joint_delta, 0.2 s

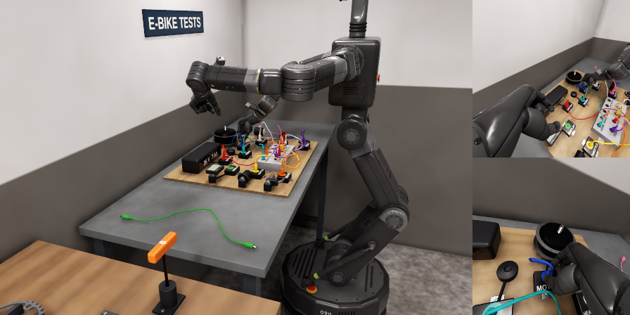R joints 72 16 -106 95 29 -79 132, 481 -3 879, 14 24 -96, 86 -50 0, 0, tips 16 38 123, 16 58 124, 6 45 63, -10 43 56, -22 42 51. L joints 77 76 -74 77 133 -75 -23, 435 397 1114, -29 -50 -82, -86 51 0, 11, tips 15 -29 125, 15 -66 126, 6 -43 74, -10 -40 66, -22 -39 59. Torso joints 388. Base. Camera -112 1570 1421, 35 -87 -35, -93 -36 -2

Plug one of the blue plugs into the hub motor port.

R498497491494503507503500t504533482i507467481m500500500r500500500l500500500 L500499500498500499500501t500501500i500500500m500500500r500500500l500500500 B500500500
